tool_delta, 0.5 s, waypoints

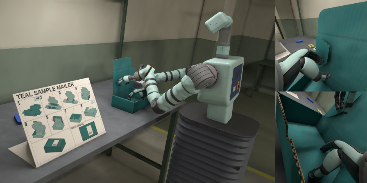R 76 648 1690, -1 99 -10, -100 -1 1, 70, tips 12 -2 104, 17 80 105, 4 80 103. L -26 512 1638, -33 72 61, 88 0 47, 35, tips 13 -15 105, 18 -63 105, 3 -63 105. Base. Camera 1441, 4 32 95, 99 -14 0

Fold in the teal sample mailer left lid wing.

R499498511500500500499t501501500i500499500m500500502 L445449456481496521502t500501499i501498500m500500501 B500500500
